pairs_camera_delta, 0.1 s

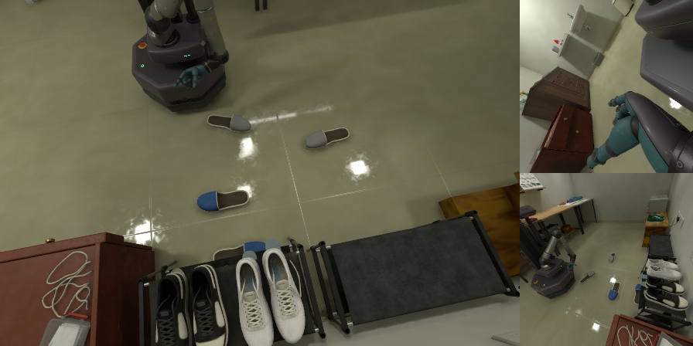R -359 -418 1181, -29 89 -35, -91 -15 39, 72, tips 15 -12 123, 15 106 124, 6 43 74, -10 40 66, -21 39 60. Base. Camera 1308, -3 -36 -93

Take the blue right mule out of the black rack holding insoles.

position x=+0 y=+0 z=+0 grip=-1 thumb thumb_x=+0 thumb_y=+0 thumb_z=+0 index index_x=+0 index_y=+0 index_z=+0 middle middle_x=+0 middle_y=+0 middle_z=+0 ring ring_x=+0 ring_y=+0 ring_z=+0 little little_x=+0 little_y=+0 little_z=+0 | base forward=+23 left=-45 turn_left=+2.7
